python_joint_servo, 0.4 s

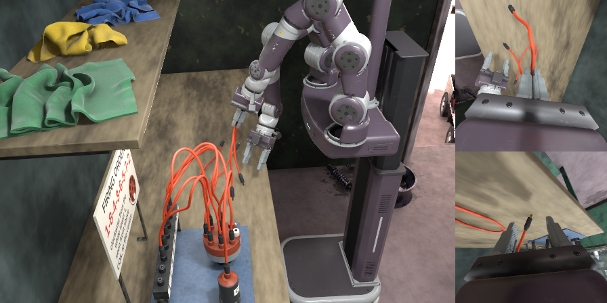R joints -26 15 78 90 -22 -38 -3, 343 3 890, 38 44 -82, -76 65 -1, 60. L joints -24 4 17 128 -22 8 -58, 397 55 1113, 39 -12 -91, 89 -20 41, 6. Torso joints 812. Base. Camera 409 1219 1831, 2 -81 -58, -100 2 -6
right.servo_j([-0.447, 0.269, 1.355, 1.572, -0.379, -0.667, -0.051])
right.gripper.move(0.060)
left.servo_j([-0.410, 0.071, 0.292, 2.231, -0.385, 0.137, -1.018])
left.gripper.move(0.006)
torso.move(0.812)
base.move(0.000, 0.000, 0.000)

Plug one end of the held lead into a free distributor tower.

right.servo_j([-0.414, 0.314, 1.337, 1.545, -0.455, -0.683, 0.013])
right.gripper.move(0.034)
left.servo_j([-0.410, 0.071, 0.292, 2.229, -0.387, 0.139, -1.017])
left.gripper.move(0.000)
